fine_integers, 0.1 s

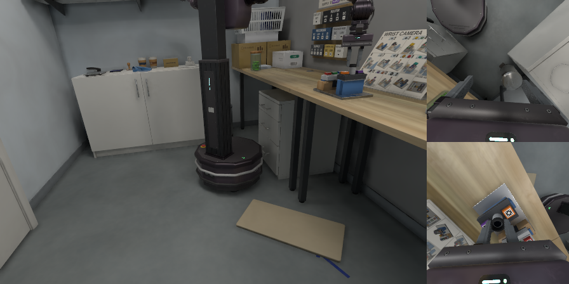R -88 -779 894, 0 0 -100, -30 95 0, 27. L 410 421 976, 0 0 -100, 0 100 0, 110. Base. Camera -1344 -1013 1027, 70 60 -39, 63 -77 -6
-8783,-77933,89384,-4802,31039,6,2725,41021,42070,97565,0,-31396,1,11000,0,0,0

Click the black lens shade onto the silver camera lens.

-8801,-77929,89080,-4797,31038,4,2131,41029,42059,97567,2,-31396,22,11000,-11,-1,1
